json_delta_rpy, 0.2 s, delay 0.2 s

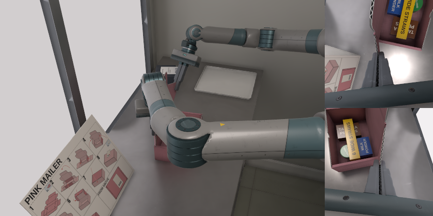R 732 -245 175, 16 59 -79, 97 -25 2, 2. L 700 86 197, 11 -18 -98, -90 -44 -1, 2. Base. Camera 304 962 1051, 30 -73 -61, -93 -35 -4

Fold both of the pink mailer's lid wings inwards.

{"right": {"position": {"x": -16.6, "y": 10.7, "z": -3.5}, "rotation": {"roll": 1.8, "pitch": -2.3, "yaw": -14.6}, "grip": 0.00}, "left": {"position": {"x": -12.0, "y": -10.6, "z": -3.2}, "rotation": {"roll": -1.2, "pitch": -2.5, "yaw": 14.6}, "grip": 0.00}}
